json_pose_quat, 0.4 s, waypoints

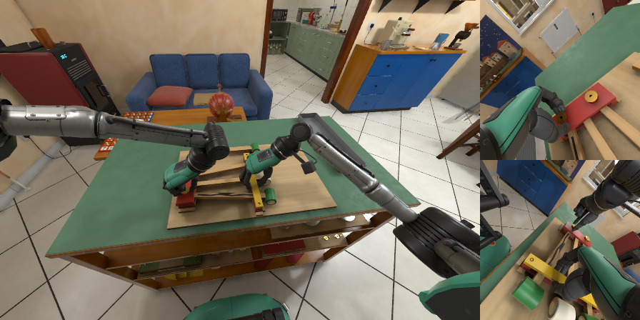R 454 -114 53, 0 5 -100, -1 100 5, 18, tips 14 31 124, 23 64 125, 6 64 125, -10 43 56, -22 42 51. L 453 108 69, 0 4 -100, -6 -100 -4, 23, tips 15 -27 124, 23 -65 125, 6 -66 125, -10 -43 56, -22 -41 51. Base. Head -8 37. Camera 147 -12 484, 70 -11 -71, -14 -99 2
{"right": {"position": [0.454, -0.114, 0.053], "rotation": [0.000, 0.003, -1.000, -0.026], "gripper": 0.018, "thumb": [0.014, 0.031, 0.124], "index": [0.023, 0.064, 0.125], "middle": [0.006, 0.064, 0.125], "ring": [-0.010, 0.043, 0.056], "little": [-0.022, 0.042, 0.051]}, "left": {"position": [0.453, 0.108, 0.069], "rotation": [0.020, -0.999, 0.032, 0.000], "gripper": 0.023, "thumb": [0.015, -0.027, 0.124], "index": [0.023, -0.065, 0.125], "middle": [0.006, -0.066, 0.125], "ring": [-0.010, -0.043, 0.056], "little": [-0.022, -0.041, 0.051]}, "base": [0.000, 0.000, 0.000], "head": [-0.142, 0.645]}

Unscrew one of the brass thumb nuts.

{"right": {"gripper": 0.003, "thumb": [0.015, 0.041, 0.121], "index": [0.023, 0.058, 0.124], "middle": [0.006, 0.059, 0.124], "little": [-0.021, 0.042, 0.051]}, "left": {"position": [0.452, 0.107, 0.073], "rotation": [0.018, -0.899, 0.437, -0.007], "gripper": 0.037, "thumb": [0.016, -0.020, 0.124], "index": [0.023, -0.072, 0.125], "middle": [0.006, -0.073, 0.125], "ring": [-0.010, -0.041, 0.062], "little": [-0.022, -0.039, 0.056]}}
